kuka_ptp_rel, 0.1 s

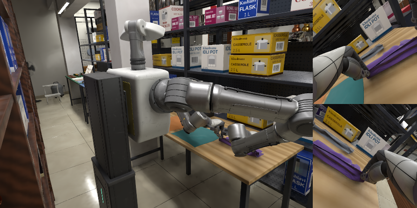R joints 62 67 -111 125 -17 -68 123, 569 -242 49, 36 0 -93, 93 0 36, 0, tips 18 46 134, 18 61 135, 7 48 68, -11 47 60. L joints 67 26 -103 114 3 -95 119, 569 -31 48, 36 0 -93, -93 0 -36, 0, tips 17 -41 135, 18 -57 136, 7 -49 68, -11 -47 60. Torso joints 728. Base. Camera -339 -766 597, 51 82 -28, 84 -54 -6

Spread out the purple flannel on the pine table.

R: PTP_REL {A1 -1.27, A2 -0.42, A3 -0.10, A4 -0.06, A5 -2.01, A6 -1.33, A7 0.52}
L: PTP_REL {A1 -0.81, A2 -0.48, A3 -1.02, A4 -0.10, A5 -2.01, A6 -1.06, A7 0.59}
